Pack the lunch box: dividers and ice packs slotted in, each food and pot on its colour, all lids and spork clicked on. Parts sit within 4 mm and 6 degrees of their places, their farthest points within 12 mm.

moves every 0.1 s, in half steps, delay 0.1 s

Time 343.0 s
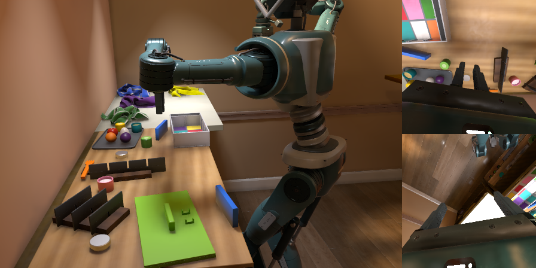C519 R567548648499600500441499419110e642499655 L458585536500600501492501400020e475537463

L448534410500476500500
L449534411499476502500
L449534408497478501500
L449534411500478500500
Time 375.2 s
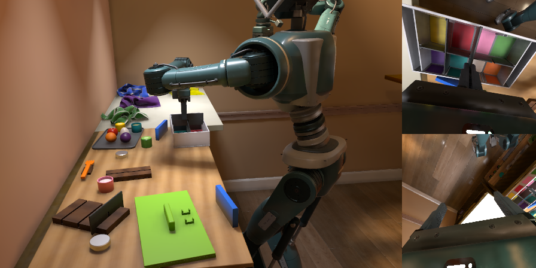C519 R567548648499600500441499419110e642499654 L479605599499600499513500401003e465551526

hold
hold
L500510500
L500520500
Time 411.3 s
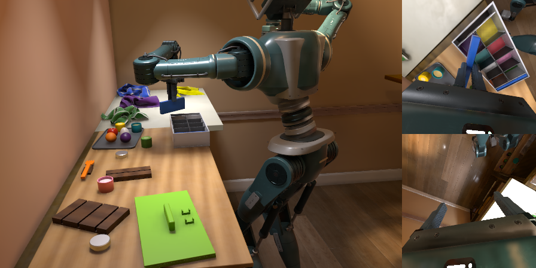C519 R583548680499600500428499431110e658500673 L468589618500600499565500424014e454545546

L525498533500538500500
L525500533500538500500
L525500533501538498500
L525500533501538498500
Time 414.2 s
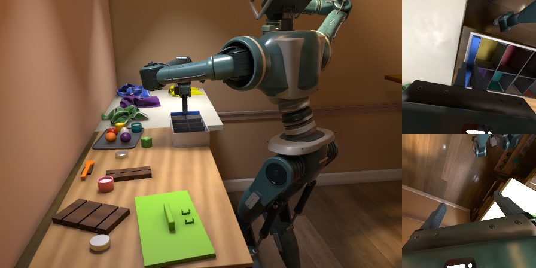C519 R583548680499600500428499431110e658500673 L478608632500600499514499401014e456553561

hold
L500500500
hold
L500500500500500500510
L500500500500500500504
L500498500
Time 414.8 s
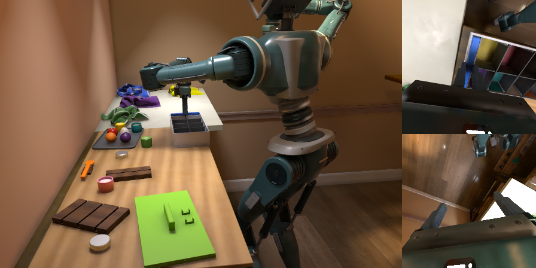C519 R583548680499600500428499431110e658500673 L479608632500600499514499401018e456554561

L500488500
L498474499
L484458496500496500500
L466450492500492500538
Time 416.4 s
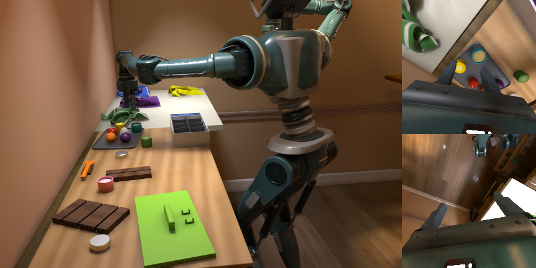C519 R583548680499600500428499431110e658499673 L412599618501600499562499422056e454546556

L448528491501488503500
L476528498
L495518501
L499508502500498500500
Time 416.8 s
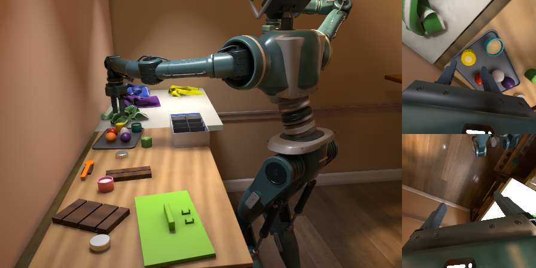C519 R583548680499600500428499431110e658499673 L407604617500600499565499424056e455548560

hold
L502500501500500500500
hold
hold
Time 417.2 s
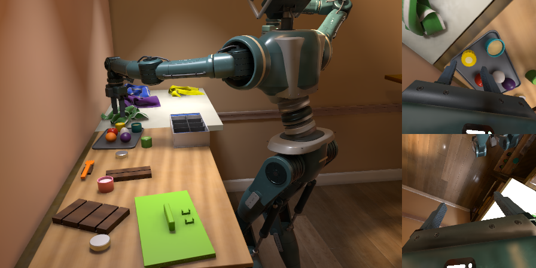C519 R583548680499600500428499431110e658499673 L407604618500600499565499424056e455548560

L500510500
L500522500
L500538500
L500546500
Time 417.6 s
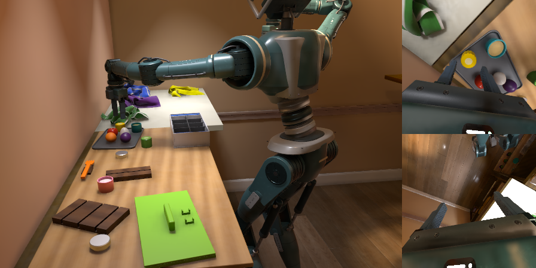C519 R583548680499600500428499431110e658499673 L407608617500600499565499424056e456550560

L500542500
L499530502
L500516500
hold
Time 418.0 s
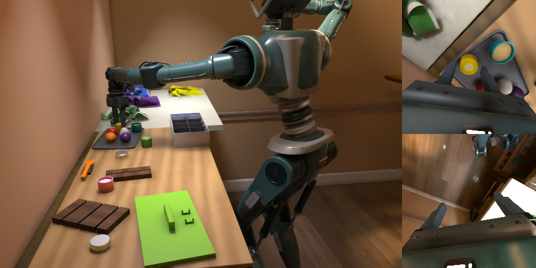C519 R583548680499600500428499431110e658499673 L407615617500600499565499424056e456553561

hold
L500498500500500500497
hold
L499500502500500500497
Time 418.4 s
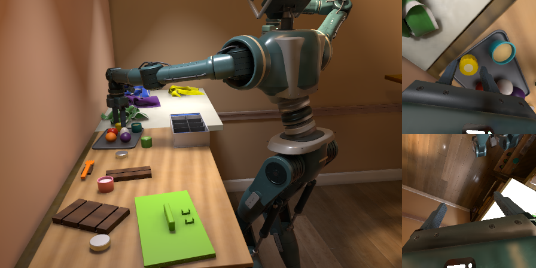C519 R583548680499600500428499431110e658499673 L407615617500600499565499424053e456553561

hold
L500500500500500500497
hold
L500500500500500500497
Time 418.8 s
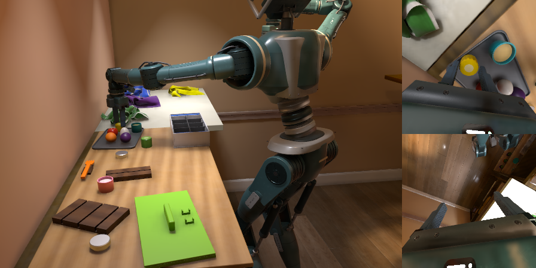C519 R583548680499600500428499431110e658499673 L407615617500600499565499424044e456553561

hold
L500500500500500500497
hold
L500500500500500500497
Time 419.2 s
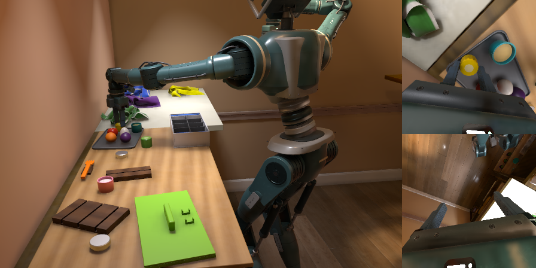C519 R583548680499600500428499431110e658499673 L407615617500600499565499424041e456553561

hold
hold
L500488500
L500470500500500500497
L500444500
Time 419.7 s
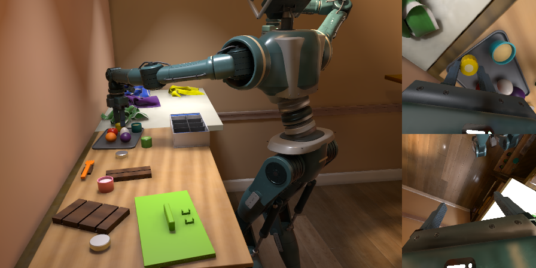C519 R583548680499600500428499431110e658499673 L407612618500600499565499424041e456551561

L503424499
L512416500
L528426500500496500500
L558452503500492500500
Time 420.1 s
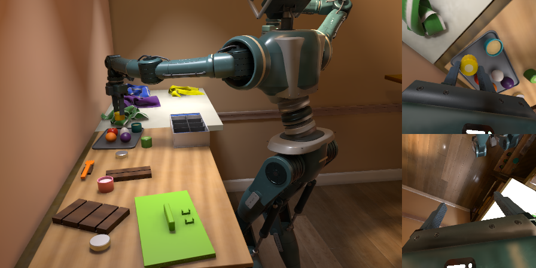C519 R583548680499600500428499431110e658499673 L409598618500600499565499424040e455545558

L584478507500490500500
L600494507500490500500
L607500506498488499500
L609502507498488499500
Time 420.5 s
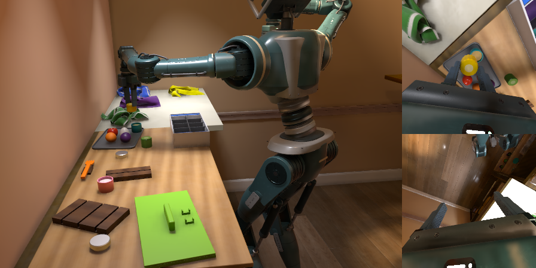C519 R583548680499600500428499431110e658499673 L430593619499600499572500430040e454545549

L608502509501488498500
L609502507501488498500
L609502507499488497500
L608502509499488497500
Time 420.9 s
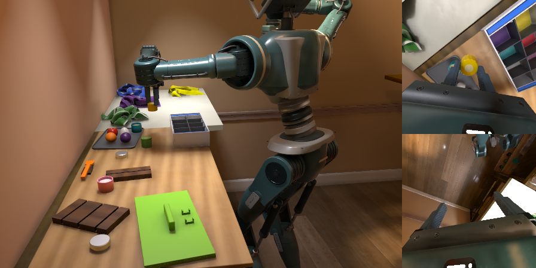C519 R583548680499600500428499431110e658499673 L453593621500600499577500437040e454547546

L608502509501488498500
L609500507500488500500e500498523
L606502508498488499500
L597508507499488497500
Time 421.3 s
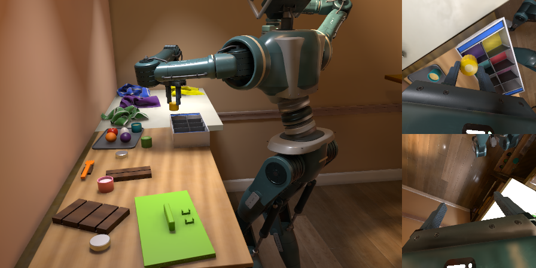C519 R583548680499600500428499431110e658499673 L473593622499600499582500443040e454547552

L584518507501490498500
L554522503500494500500
L527522502
L509516501
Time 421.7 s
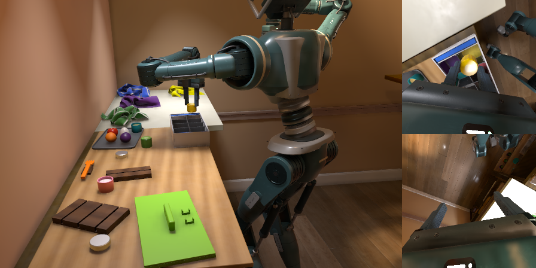C519 R583548680499600500428499431110e658499673 L488597623500600499585500448040e455550557

L502506501501500498500
hold
hold
L497512501
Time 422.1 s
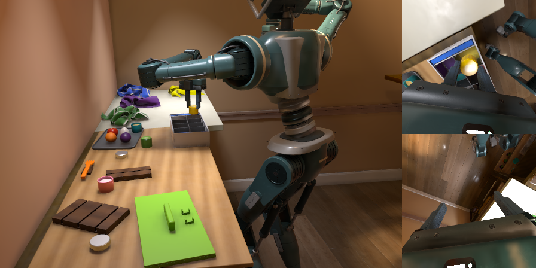C519 R583548680499600500428499431110e658499673 L488598623500600499585500448040e455550557

L497526501
L500540500
L500548500
L500550500
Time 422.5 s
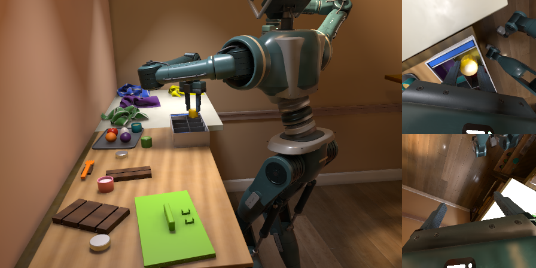C519 R583548680499600500428499431110e658499673 L488606623500600499585499448040e455554556

L501548498
L502536501
L502522501
L500510500
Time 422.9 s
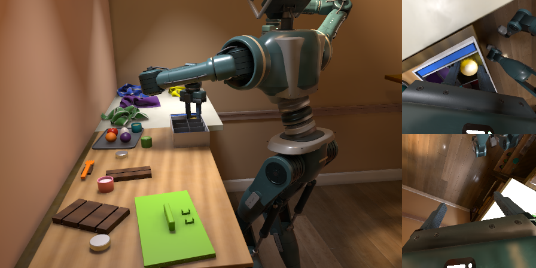C519 R583548680499600500428499431110e658499673 L488614623500600499585500448040e456557556

hold
hold
hold
L500500500500500500505
hold
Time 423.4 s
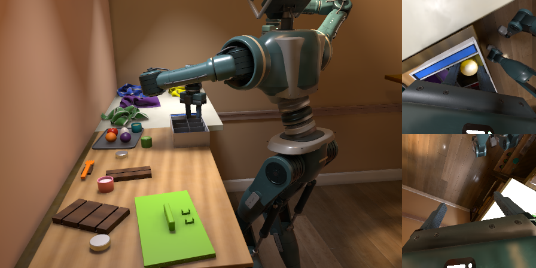C519 R583548680499600500428499431110e658499673 L488615623500600499585500448045e456558556

hold
hold
L500492500
L500480500
L498460499
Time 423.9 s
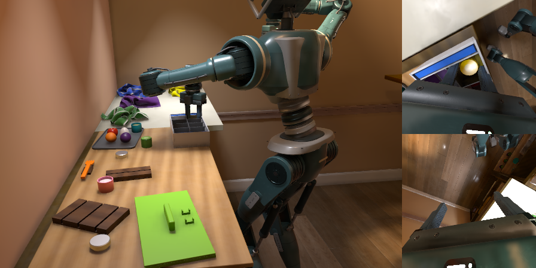C519 R583548680499600500428499431110e658499673 L488613623500600499585500448045e456557556

L498436499
L483428497499494502500
L459440495499486502500
L433464492500476500511
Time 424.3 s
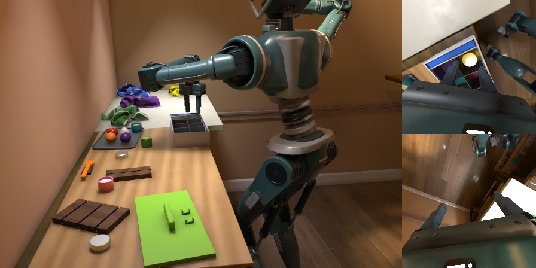C519 R584548680499600500428499431110e658499673 L484599623499600499588500452045e455551554

L410484488500470500500
L396496484500466500500
L392500484500464500500
L392502484500464500500
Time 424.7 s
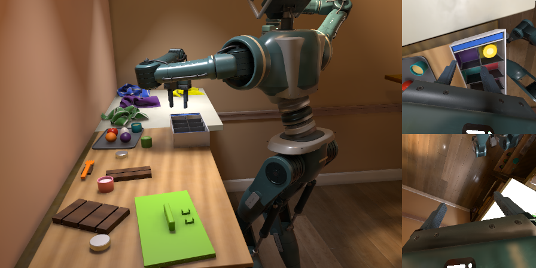C519 R583548680499600500428499431110e658499673 L466597620500600499596500471056e454549546

L393500485500464500500e499490481
L393500485500464500500e499486490
L392500487501464503500e499492497
L398508485501466503500
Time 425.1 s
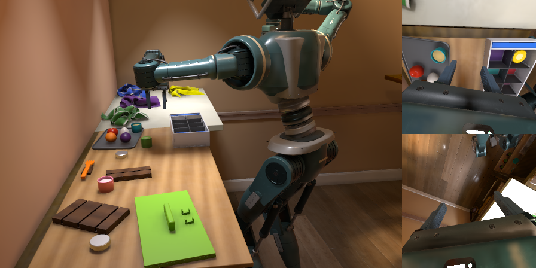C519 R583548680499600500428499431110e658499673 L443597617501600499600499498056e454547543

L408518487500468500500
L433526492500476500500
L465530496
L489524499499498502500
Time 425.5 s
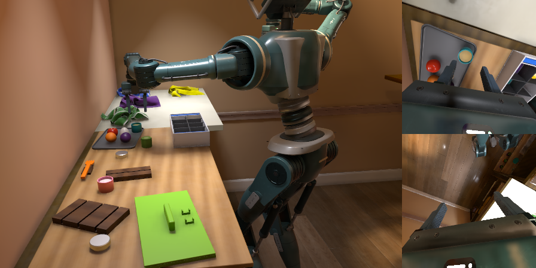C519 R583548680499600500428499431110e658499673 L426601614501600499598499518056e454549545

L498512499
hold
hold
hold
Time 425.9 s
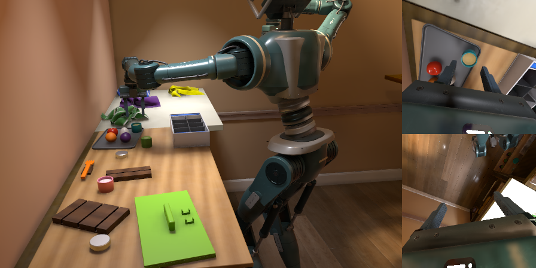C519 R583548680499600500428499431110e658499673 L426604614500600499598500518056e454549545

L500510500
L500522500
L500538500
L499546502
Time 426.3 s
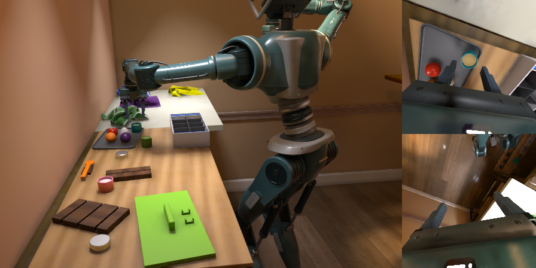C519 R583548680499600500428499431110e658499673 L426610614500600499598500518056e454551545

L500540500
L500528500502498501500
L500514500
L500506500500500500500
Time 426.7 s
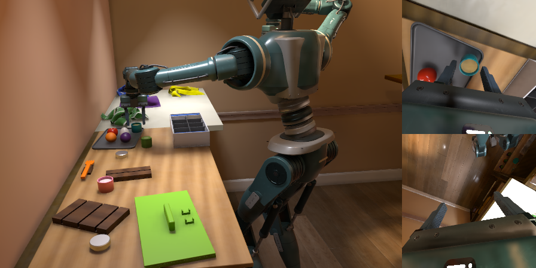C519 R583548680499600500428499431110e658499673 L426615614500600499598500519056e455554545

hold
L502500501500500500497
hold
hold
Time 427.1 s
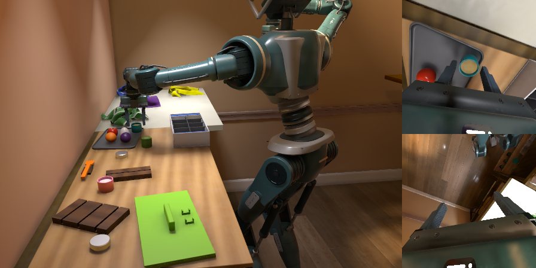C519 R583548680499600500428499431110e658499673 L426615614500600499598500519053e455554545

L498500499500500500497
hold
L500500500500500500497
hold
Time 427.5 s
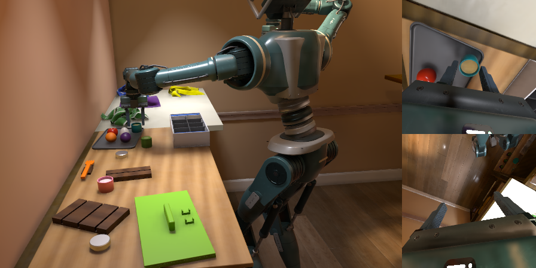C519 R583548680499600500428499431110e658499673 L426615614500600499598500519047e455554545

L500500500500500500497
hold
L500500500500500500497
hold
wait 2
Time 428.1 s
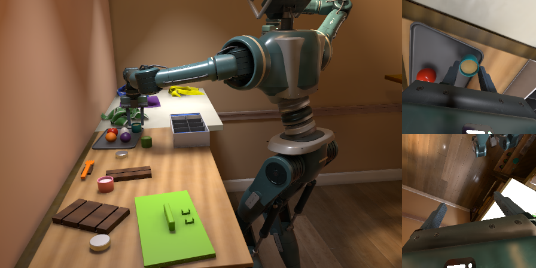C519 R583548680499600500428499431110e658499673 L426615614500600499598500519044e455554545

hold
L500490500
L500474500
L500450500
L500430500
L507420500500498500500
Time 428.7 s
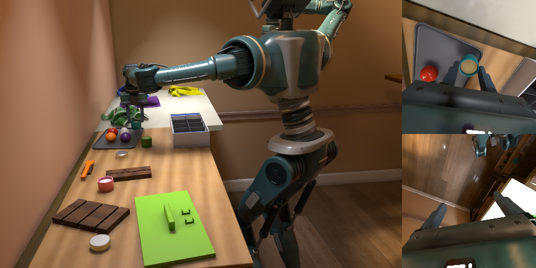C519 R583548680499600500428499431110e658499673 L426605614500600499598500519044e454550545

L518424497500494500500
L541446493500484500500
L562472489500476500500
L580490486498470499500
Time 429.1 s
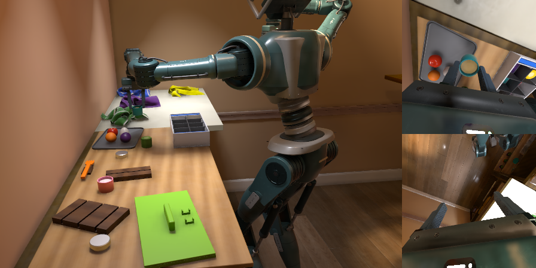C519 R583548680499600500428499431110e658499673 L434593613500600500596500529044e454546541

L590498484498466499500
L593500482500464500500
L593500482500464500500
L594500485501466498500e502496488
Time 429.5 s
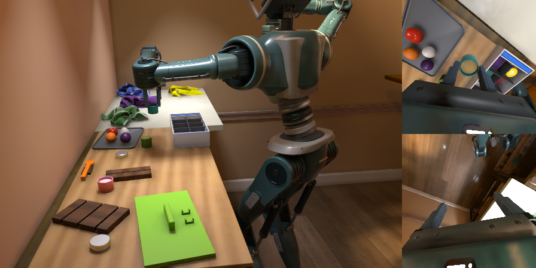C519 R583548680499600500428499431110e658499673 L451593610499600499587501550044e454547535

L591504485499466497500
L584510486499468497500
L570518487500472500500
L543522493500482500500
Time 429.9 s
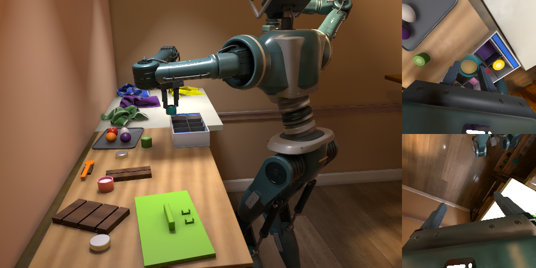C519 R583548680499600500428499431110e658499673 L469594607500600499573501569044e455548534

L520524498
L507516500
L502504501501500498500
hold
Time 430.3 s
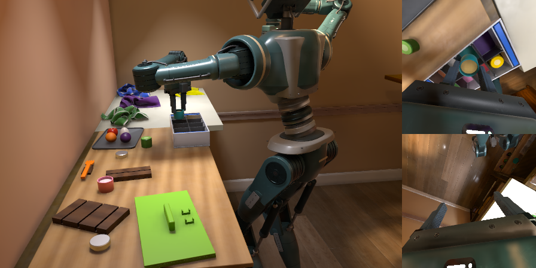C519 R583548680499600500428499431110e658499673 L473598606500600499569500573044e455549534

hold
L500512500
L500526500
L500540500
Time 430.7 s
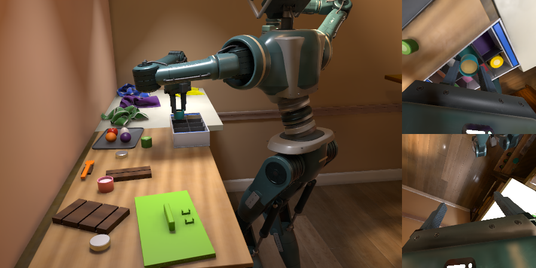C519 R583548680499600500428499431110e658499673 L473601606500600500569500573044e455550534

L500548500
L500552500
L500548500
L500534500
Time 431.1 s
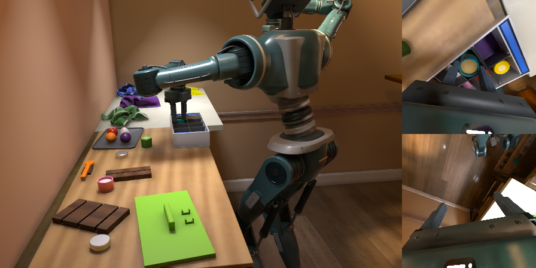C519 R583548680499600500428499431110e658499673 L473610606500600499569500573044e456554533

L500522500
L500510500
hold
hold
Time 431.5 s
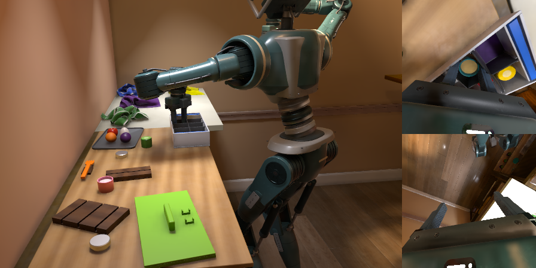C519 R583548680499600500428499431110e658499673 L473614606500600500569500573044e456555533

L500500500500500500503
hold
L500498500
L500488500
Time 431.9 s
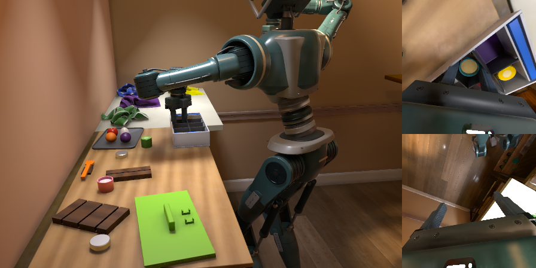C519 R583548680499600500428499431110e658499673 L473614606500600499569500573046e456555533

L500474500
L498450499
L494432499
L477434496
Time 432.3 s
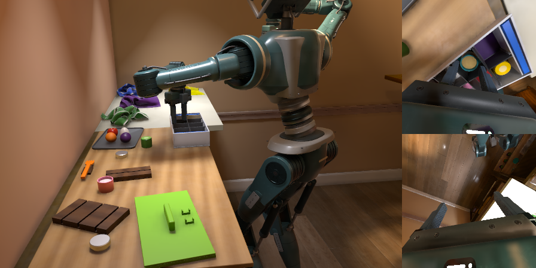C519 R583548680499600500428499431110e658499673 L473604606500600500569500573047e455552533

L454450492499500502508e499472490
L426472488
L408490487
L398498485
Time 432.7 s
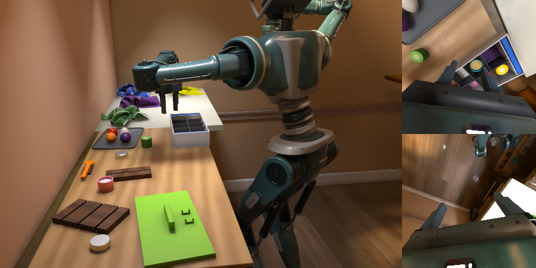C519 R583548680499600500428499431110e658500673 L459597604500600499569501573055e455548529

L398500485
L396500484500500500500
L396502484
L398502485
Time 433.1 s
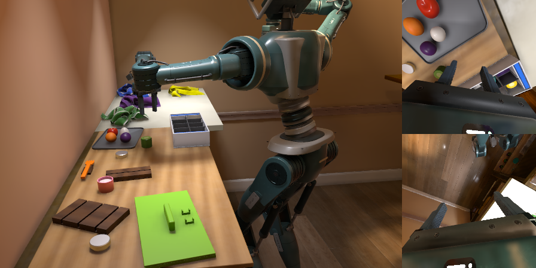C519 R583548680499600500428499431110e658500673 L434598600501600499569500573055e456547528

L398500485
L395498486
L399502488
L408512487
